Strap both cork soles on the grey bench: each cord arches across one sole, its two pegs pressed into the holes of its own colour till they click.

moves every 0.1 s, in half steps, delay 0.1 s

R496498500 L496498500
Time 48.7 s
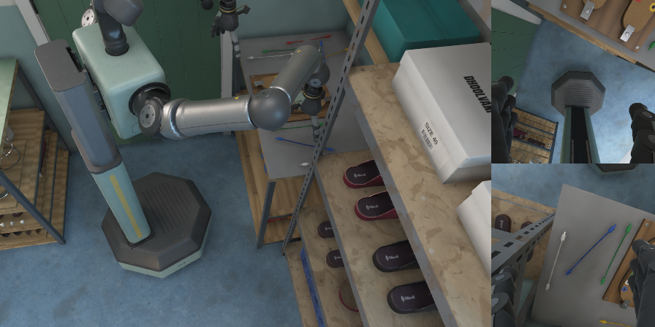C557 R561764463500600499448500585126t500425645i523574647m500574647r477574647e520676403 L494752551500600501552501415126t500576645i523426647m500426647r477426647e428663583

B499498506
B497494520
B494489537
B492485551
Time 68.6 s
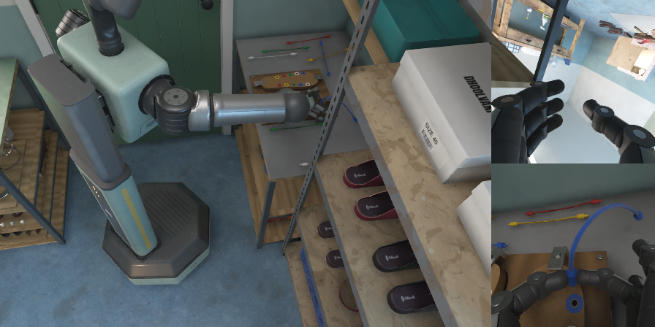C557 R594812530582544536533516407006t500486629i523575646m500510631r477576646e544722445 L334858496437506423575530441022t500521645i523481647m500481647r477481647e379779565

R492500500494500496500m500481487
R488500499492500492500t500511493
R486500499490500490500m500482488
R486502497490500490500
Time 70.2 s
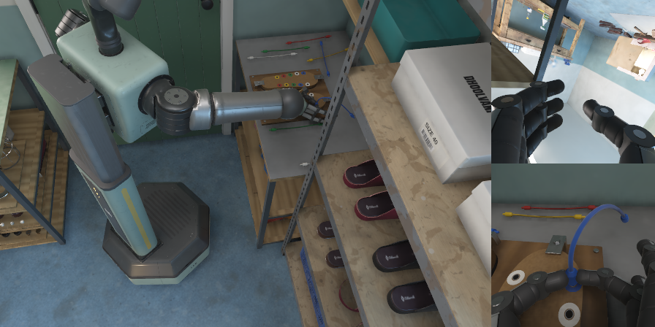C557 R589815530589536530533496406006t500486629i523578645m500510631r477577645e541727453 L334858496437506423575530441022t500521645i523481647m500481647r477481647e379779565

Rt500519486m500471475
Rt500521484m500469472
R496508498
hold
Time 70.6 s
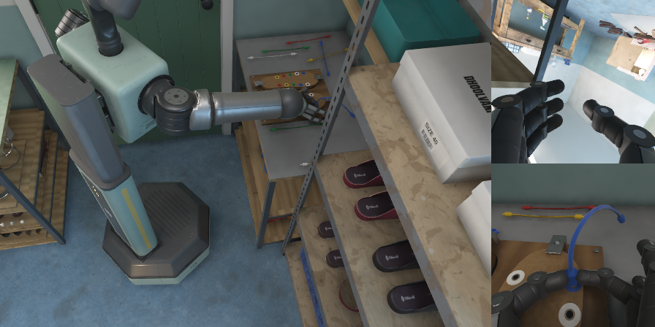C557 R589816530589535530533496406006t500486629i523578645m500510631r477578645e541727453 L334858496437506423575530441022t500521645i523481647m500481647r477481647e379779565

hold
hold
hold
R496504498t500522482m500466468
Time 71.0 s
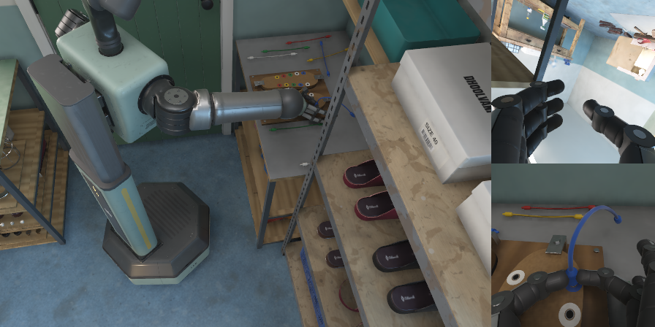C557 R589816530589535530533496406006t500487629i523578645m500510631r477578645e541727453 L334858496437506423575530441022t500521645i523481647m500481647r477481647e379779565

R496500498t500519486m500471476
Rt500507496m500488494
Rt500499500m500499500
Rm500501500
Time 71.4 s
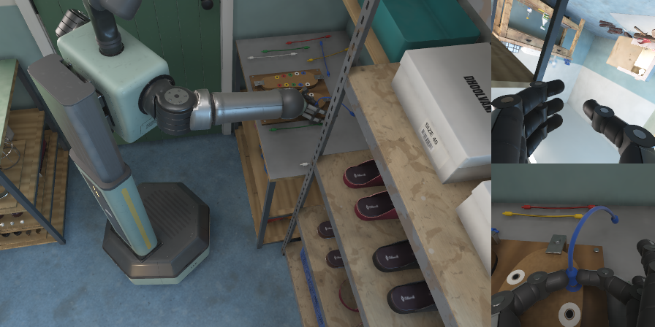C557 R589816530589536530533496406006t500486630i523578645m500510632r477578645e541726453 L334858496437506423575530441022t500521645i523481647m500481647r477481647e379779565

Rt500499500
R498498500t500498500m500502500
Rt500496500i500502499m500504500r500502499
Rt500495500i500509495m500507499r500509495
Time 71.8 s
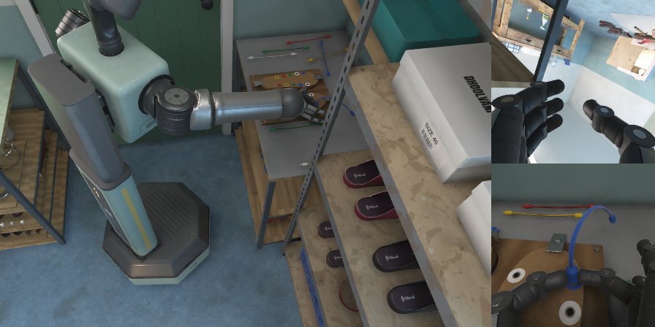C557 R589816530588536530533496406011t500484629i523578645m500513632r477578645e541727453 L334858496437506423575530441022t500521645i523481647m500481647r477481647e379779565

Rt500497500i500514492r500514493
Ri500517489m500503499r500518489
Ri500513491r500514491
R506492498i500511491m500499500r500511492
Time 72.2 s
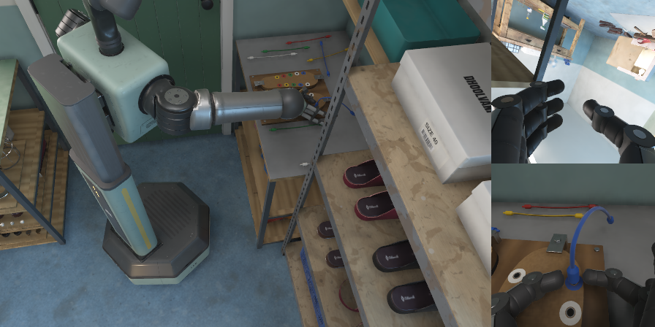C557 R589816530588536530533496406019t500482629i523594636m500518631r477595635e541726453 L334858496437506423575530441022t500521645i523481647m500481647r477481647e379779565

R510488498t500503500i500508493m500498500r500508494
R508490498t500506500m500495500
Rt500505500m500495500
Rt500504500m500495500
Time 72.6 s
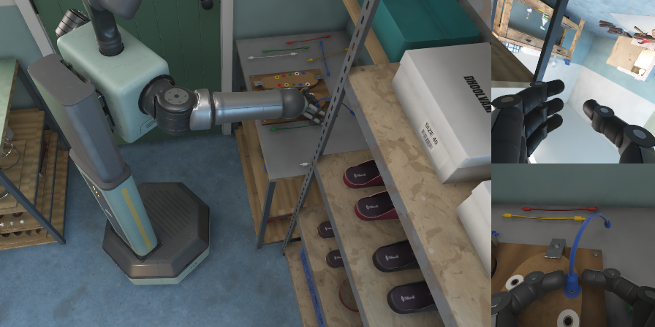C557 R591814530588536530533496406011t500485629i523602629m500514631r477603629e542725452 L334858496437506423575530441022t500521645i523481647m500481647r477481647e379779565

Rt500498500i500501500m500495500
Rt500499499m500499499
Rt500509494i500499502m500485490r500498502
Rt500519487i500494505m500473478r500495504
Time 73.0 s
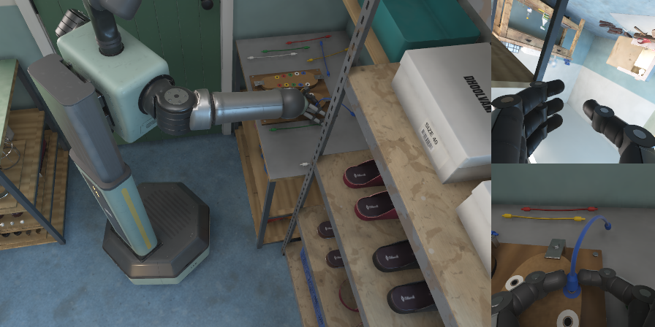C557 R591814530588536530533496406008t500485629i523603629m500511630r477602629e542725452 L334858496437506423575530441022t500521645i523481647m500481647r477481647e379779565

Rt500524481i500493506m500467468r500492506
Rt500522482i500491507m500468470r500493506
Rt500523482i500494504m500466470r500494505
Ri500496503r500493505
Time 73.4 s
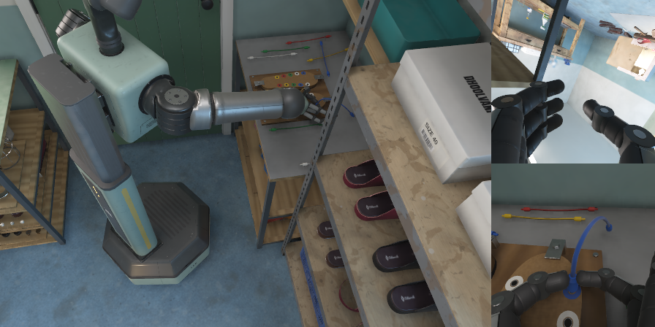C557 R591814530588536530533496406005t500487628i523591639m500510630r477595635e542725452 L334858496437506423575530441022t500521645i523481647m500481647r477481647e379779565

Ri500499501m500466469
Rt500523481m500466468
Rr500495503
Rr500494503
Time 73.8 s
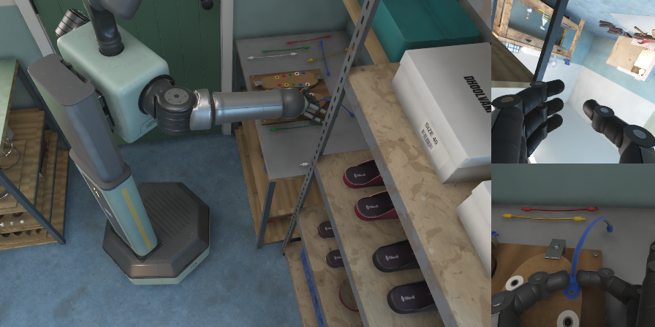C557 R591814530588536530533496406005t500488629i523589640m500510630r477588640e542725452 L334858496437506423575530441022t500521645i523481647m500481647r477481647e379779565

hold
Rt500514490m500478484r500499501
Rt500501499m500497499r500504498
Rt500499500m500499500
